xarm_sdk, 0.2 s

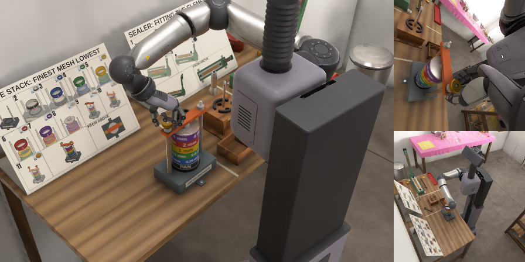R 282 135 233, 0 1 -100, -57 -82 -1, 36, tips 13 15 105, 20 64 106, 5 63 105, -8 34 55. Base. Camera -546 670 1054, 60 -46 -65, -61 -80 1
arm.set_servo_cartesian([282.2, 134.9, 233.4, -179.5, 0.4, -34.6])
arm.set_gripper_position(382)
arm.move_thumb(13.0, 14.9, 104.6)
arm.move_index(20.4, 63.9, 105.7)
arm.move_middle(4.8, 63.4, 104.9)
arm.move_ring(-8.3, 33.6, 55.1)
base.move(0.0, 0.0, 0.0)

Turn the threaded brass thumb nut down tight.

arm.set_servo_cartesian([281.4, 134.3, 233.9, -179.7, -0.1, 1.9])
arm.set_gripper_position(376)
arm.move_thumb(12.9, 15.1, 104.5)
arm.move_index(20.4, 64.0, 105.7)
arm.move_middle(4.7, 62.8, 104.9)
arm.move_ring(-8.5, 34.0, 54.9)
